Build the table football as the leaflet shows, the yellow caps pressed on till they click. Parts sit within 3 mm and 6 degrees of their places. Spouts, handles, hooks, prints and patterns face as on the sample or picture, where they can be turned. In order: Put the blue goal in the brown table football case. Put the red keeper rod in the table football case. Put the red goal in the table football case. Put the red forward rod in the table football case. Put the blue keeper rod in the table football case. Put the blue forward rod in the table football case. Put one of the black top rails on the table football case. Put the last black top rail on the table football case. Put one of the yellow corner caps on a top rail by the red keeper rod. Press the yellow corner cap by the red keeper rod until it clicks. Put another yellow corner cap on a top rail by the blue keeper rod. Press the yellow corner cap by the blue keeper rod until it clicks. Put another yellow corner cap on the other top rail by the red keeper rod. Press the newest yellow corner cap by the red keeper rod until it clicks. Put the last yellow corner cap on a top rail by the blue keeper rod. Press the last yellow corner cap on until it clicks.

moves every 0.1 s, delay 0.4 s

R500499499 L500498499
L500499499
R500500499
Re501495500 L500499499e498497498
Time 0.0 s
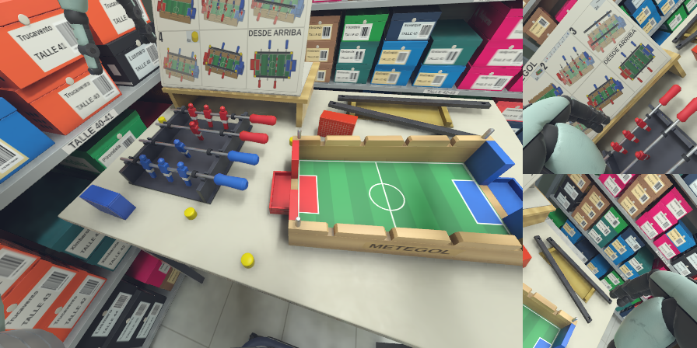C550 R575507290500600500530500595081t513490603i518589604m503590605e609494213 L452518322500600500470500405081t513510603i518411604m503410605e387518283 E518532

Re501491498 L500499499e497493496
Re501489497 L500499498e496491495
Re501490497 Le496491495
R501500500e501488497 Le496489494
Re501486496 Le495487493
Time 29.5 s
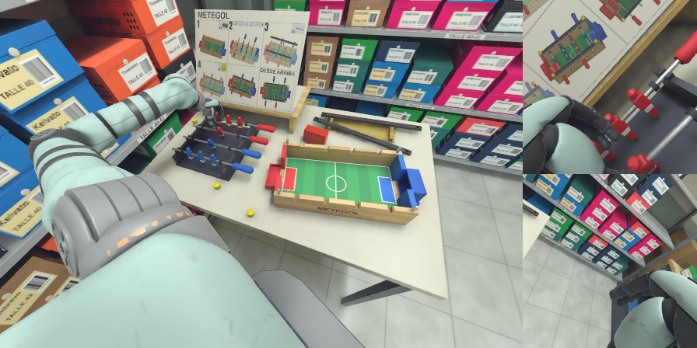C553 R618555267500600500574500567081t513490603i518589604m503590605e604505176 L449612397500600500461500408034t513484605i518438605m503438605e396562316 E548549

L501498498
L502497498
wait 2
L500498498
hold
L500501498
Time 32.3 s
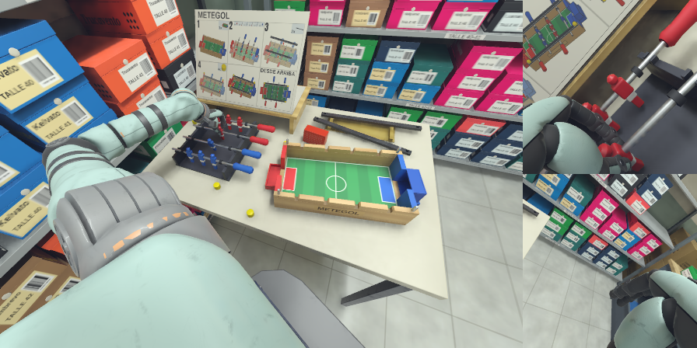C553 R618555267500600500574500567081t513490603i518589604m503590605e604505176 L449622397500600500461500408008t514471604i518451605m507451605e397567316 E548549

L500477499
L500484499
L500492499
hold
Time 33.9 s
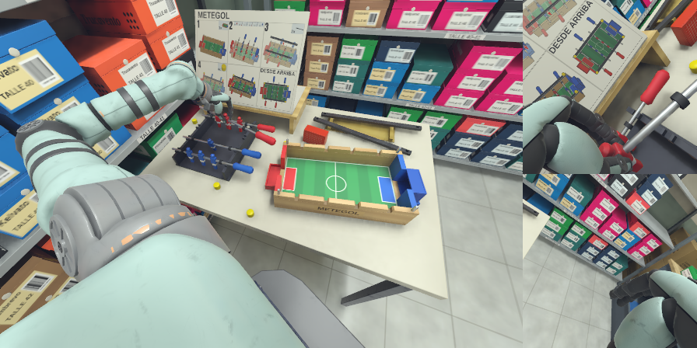C553 R618555267500600500574500567081t513490603i518589604m503590605e604505176 L462602387500600500440500420008t514471604i518452605m508451605e395557317 E548549

L531494474499517499500
L531494474499517499500
L531495474499518499500
L531495475499518499500
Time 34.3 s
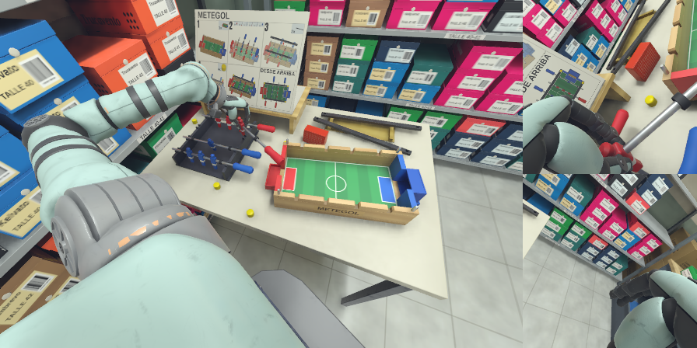C553 R618555267500600500574500567081t513490603i518589604m503590605e604505176 L478601374502600498418500442008t514471604i518452605m508451605e398556320 E548549

L532495475499518499500e518494517
Re501501501 L532495474498518499500m496516491e520494519
Re501501501 L531494474498517500500e521494519
L530494475499517500500
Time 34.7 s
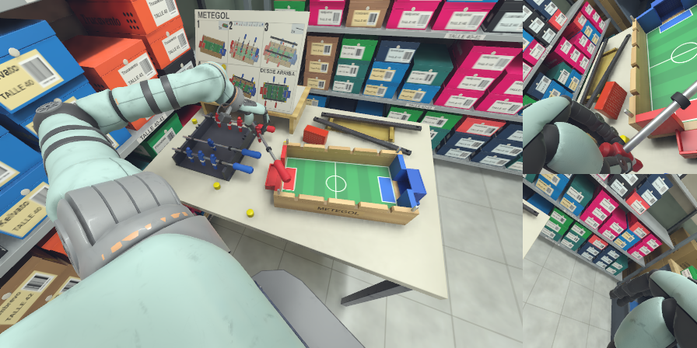C553 R618555267500600500574500567081t513490603i518589604m503590605e604505176 L490599365501600497407500463008t514471604i518452605m508451605e401553324 E548549

L530496475499517499500m498514493
L529502476499516499500
L526510479499515499500t505464479m500511495
L518520485499511499500i498525486m503507497
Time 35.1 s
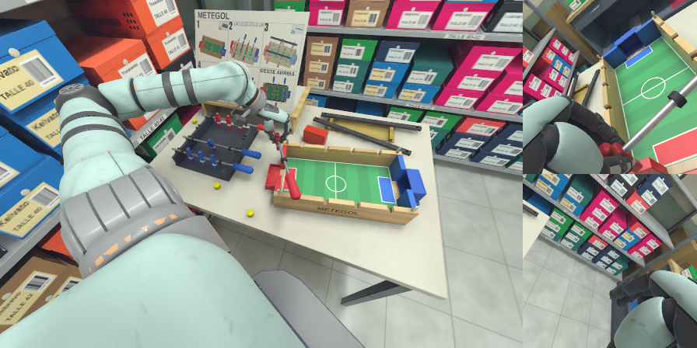C553 R618555267500600500574500567081t513490603i518589604m503590605e604505176 L504598354500600495401499489008t515471604i518451605m505451605e409550332 E548549

L510526490499506500500
L504523495
L501515498t502464479m501510495
L500506498
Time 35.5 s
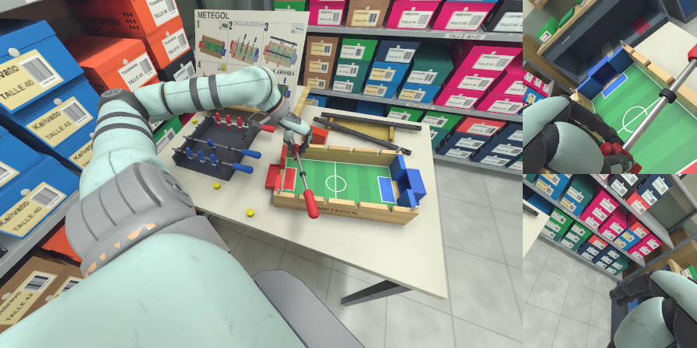C553 R618555267500600500574500567081t513490603i518589604m503590605e604505176 L515602344499600494401500512007t516471604i518451605m501453604e420557339 E548549

hold
L499498499
hold
L500498499500501500500
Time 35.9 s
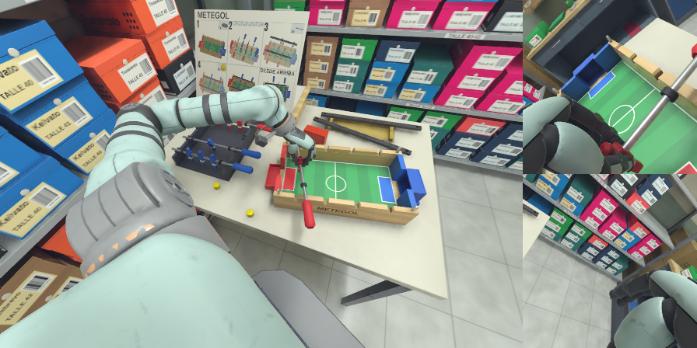C553 R618555267500600500574500567081t513490603i518589604m503590605e604505176 L518611342499600493401500516007t516471604i518451605m503452605e424566340 E548549

L500499499500503499500
L499499500500506499500t501465479
L499500500500509500500
L499501499500511500500
L499500499500510500500
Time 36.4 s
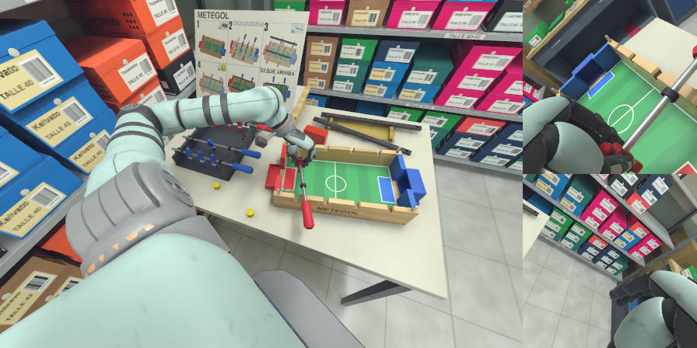C553 R618555267500600500574500567081t513490603i518589604m503590605e604505176 L517611342499600493401500516007t516471604i518451605m503452605e424567340 E548549

L500499499500506500500
L500499499500503500500
hold
Lt503465480m501513493
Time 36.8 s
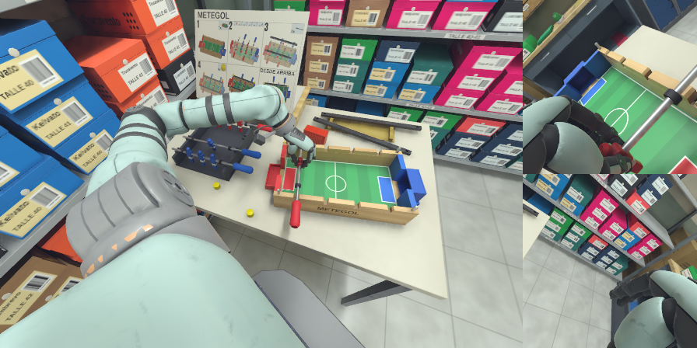C553 R618555267500600500574500567081t513490603i518589604m503590605e604505176 L517612343498600493405501531008t514471604i518451605m503451605e426569340 E548549

hold
hold
hold
L499498499
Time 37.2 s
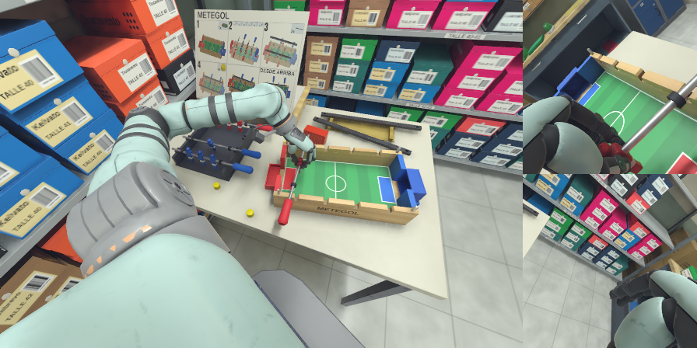C553 R618555267500600500574500567081t513490603i518589604m503590605e604505176 L517613343498600493406501535008t513471604i518451605m503451605e426569340 E548549

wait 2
L499500498501496500500
L499502498501493500500
L499504498500492500500
L499506497500491500500
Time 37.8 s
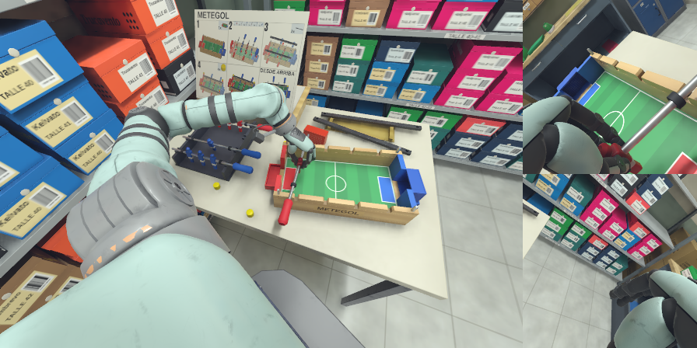C553 R618555267500600500574500567081t513490603i518589604m503590605e604505176 L517613343498600493406501535008t513471604i518451605m502451605e426569340 E548549

L500508498
L500509499500498500500
L499509499
L499507499
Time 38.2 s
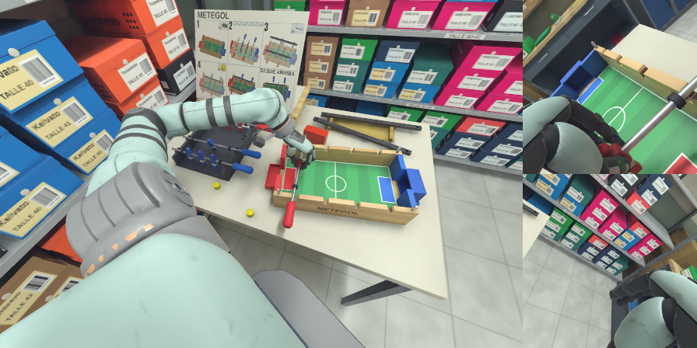C553 R618555267500600500574500567081t513490603i518589604m503590605e604505176 L517614343499600494404500527008t513471604i518451605m502451605e424569339 E548549

L500504499
hold
hold
hold
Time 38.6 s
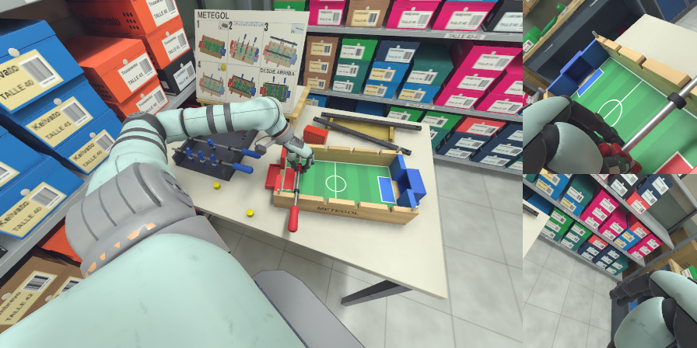C553 R618555267500600500574500567081t513490603i518589604m503590605e604505176 L517619342499600494402500521008t513471604i518451605m502451605e424571338 E548549

Lt502473487i498520490m502510495
Lt500490497i499507498m501504499
Lt500501500i500499500m500499500
Lt500501500
Lt500501500i500498500m499498500
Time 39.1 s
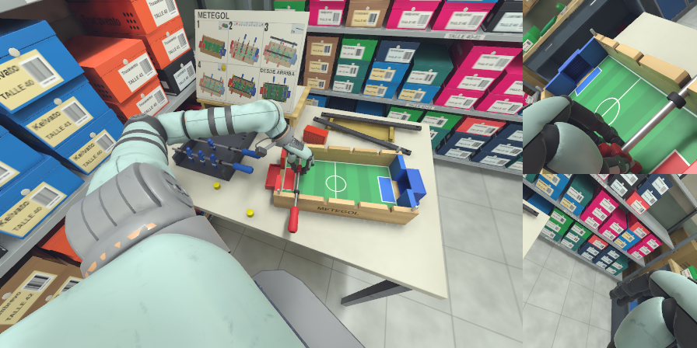C553 R618555267500600500574500567081t513490603i518589604m503590605e604505176 L517620342499600494402500521008t513471604i518451605m502451605e424572338 E548549

L499499499t500501500i500498500m499498500
Lt500502500i500497500m499497500
L499498499501500500500t500502499
Lt500503500i500497500m501497500
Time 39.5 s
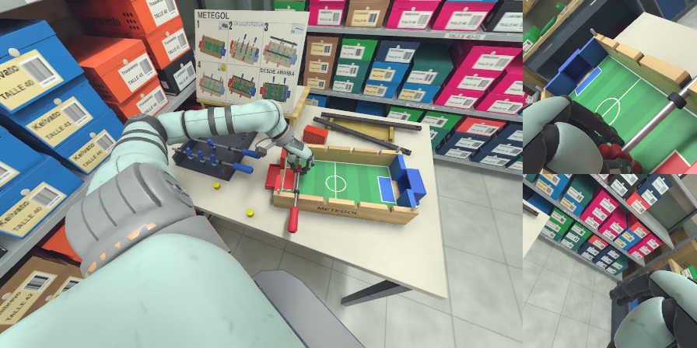C553 R618555267500600500574500567081t513490603i518589604m503590605e604505176 L517620342499600494402500521012t513474604i518449606m502449605e424572338 E548549

L500498499t500506500i500494500m501494500
L500496499m502494500
L500490499
L500482499e501492503
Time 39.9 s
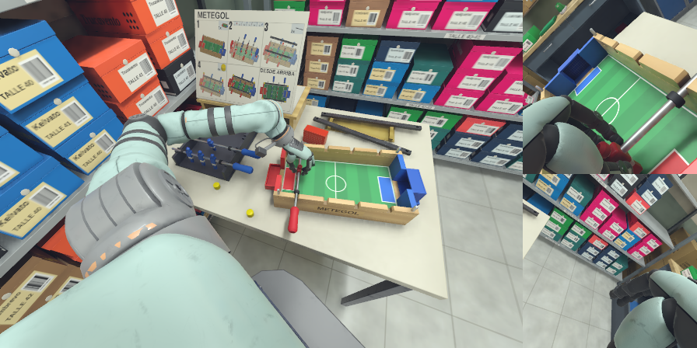C553 R618555267500600500574500567081t513490603i518589604m503590605e604505176 L517620342499600495402500521017t512475604i518446606m501446605e424572338 E548549

L500472500500499500500m501500500e501487504
L501466502500497500500t500503501i499498500m500498500
L504474509500493500500t500508501i499492500m500493500
L506486516500488500500t500511500i500489500m500489500
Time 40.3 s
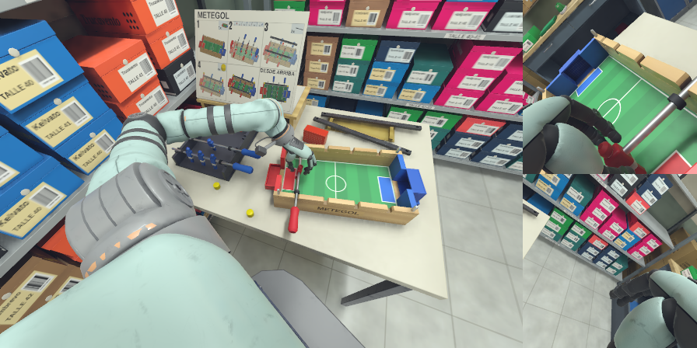C553 R618555267500600500574500567081t513490603i518589604m503590605e604505176 L517618342499600495402500521027t512480604i518441606m503441605e424571338 E548549

L509495520501484500500
L510499522501482500500
L510500523501481500500
L510500522502481500500
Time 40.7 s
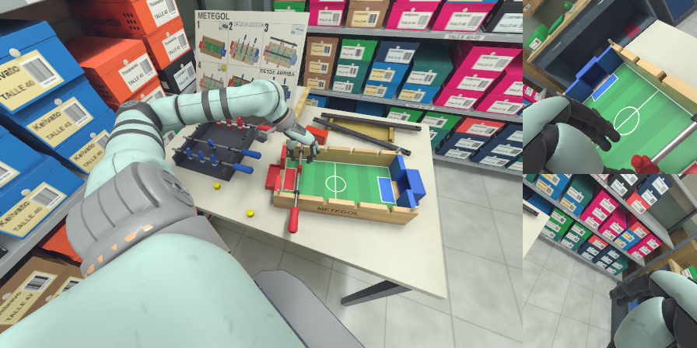C553 R618555267500600500574500567081t513490603i518589604m503590605e604506176 L519606346499600495401500513037t512485605i517436606m503436606e425564341 E548549

L510500522502482500500
L510500522502482500500
L510500523502481500500
L510500523501481500500
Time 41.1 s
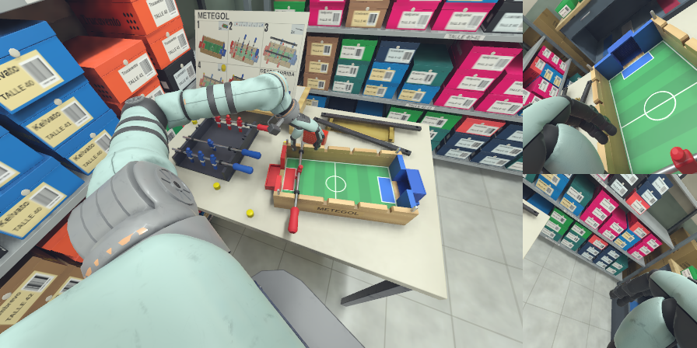C553 R618555267500600500574500567081t513490603i518589604m503590605e604505176 L523606356500600495401499485050t512492604i518429606m503429605e429564343 E548549

L510500523501482500500
L510500522502482500500
L511500522502481501500
L511500523502481501500
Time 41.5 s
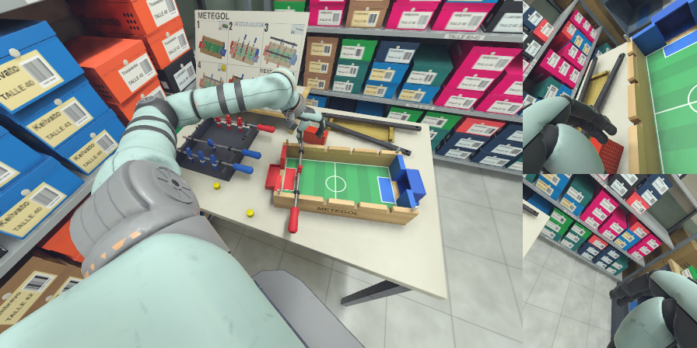C553 R618555267500600500574500567081t513490603i518589604m503590605e604505176 L528607367501600497409499458051t512492604i518429606m503429605e435566345 E548549

L510500523501482500500
L510501521501482500500
L509507518501484501500
L507514514501488501500
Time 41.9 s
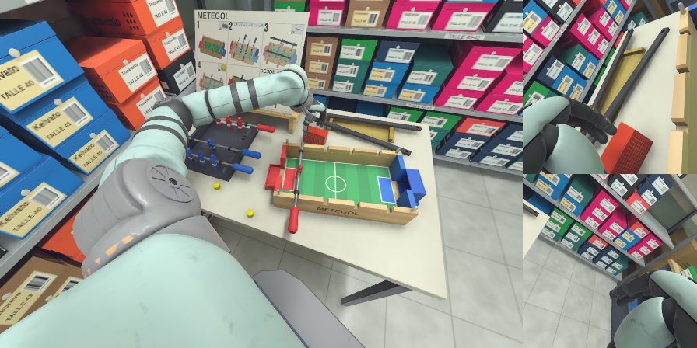C553 R618555267500600500574500567081t513490603i518589604m503590605e604505176 L532608376500600498423499437051t512492604i518429606m503429605e441568346 E548549

L504516508501493500500
L501514503
L499508500
hold
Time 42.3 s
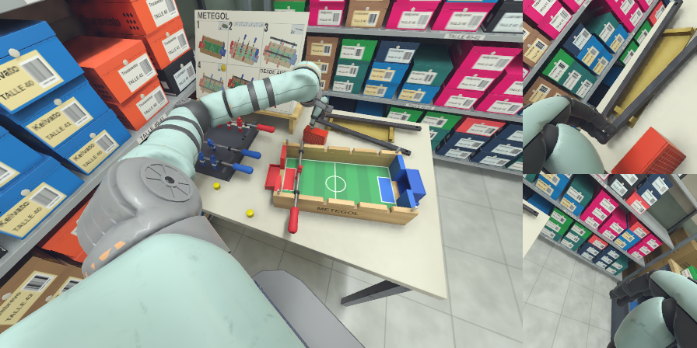C553 R618555267500600500574500567081t513490603i518589604m503590605e604505176 L537611387500600499444499417051t512492604i518429606m503429605e453572347 E548549

hold
hold
L500504498501501500500
L500511498501502500500t501496500i500502500m500503500
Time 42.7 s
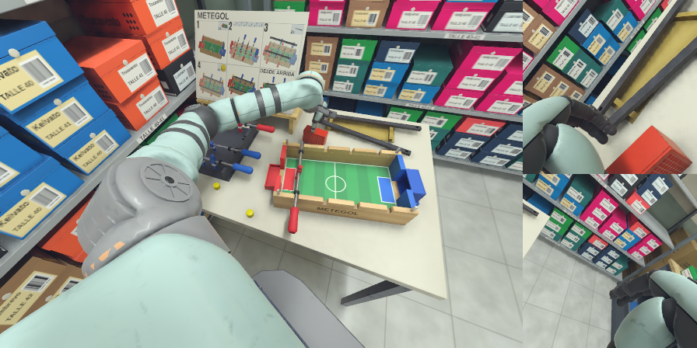C553 R618555266500600500574500567081t513490603i518589604m503590605e604505175 L538616389500600500448500415051t512492604i518429606m503429605e454574346 E548549

L500512499t501493500i500504500m500505500
L499510499i500504500m500505500
L499505499t500495500i500505500m500505500
Lt500496500i500505500m500505500
